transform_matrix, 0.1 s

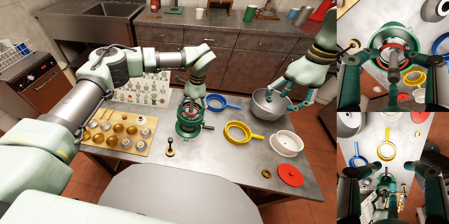R 504 -300 1069, 0 0 -100, -89 45 0, 53, tips 0 -35 147, 30 17 146, -30 18 147. L 544 -11 929, 0 0 -100, 100 0 0, 57, tips 0 35 146, 33 -19 146, -33 -18 146. Base. Head 11 50. Camera 103 12 1411, 63 12 -77, 19 -98 0
right matrix: -0.450 -0.893 0.003 0.504 -0.893 0.450 0.003 -0.300 -0.004 -0.001 -1.000 1.069; gripper: 0.053; thumb: 0.000 -0.035 0.147; index: 0.030 0.017 0.146; middle: -0.030 0.018 0.147
left matrix: 0.001 1.000 0.000 0.544 1.000 -0.001 0.003 -0.011 0.003 0.000 -1.000 0.929; gripper: 0.057; thumb: 0.000 0.035 0.146; index: 0.033 -0.019 0.146; middle: -0.033 -0.018 0.146
base: 0.000 0.000 0.000
head: 0.187 0.874

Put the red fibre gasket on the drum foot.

right matrix: -0.450 -0.893 0.003 0.504 -0.893 0.450 0.002 -0.300 -0.003 -0.002 -1.000 1.069; thumb: 0.000 -0.034 0.147; middle: -0.031 0.017 0.146
left matrix: 0.001 1.000 0.000 0.545 1.000 -0.001 0.002 -0.011 0.002 0.000 -1.000 0.925; gripper: 0.042; thumb: 0.000 0.025 0.143; index: 0.020 -0.011 0.142; middle: -0.020 -0.012 0.142
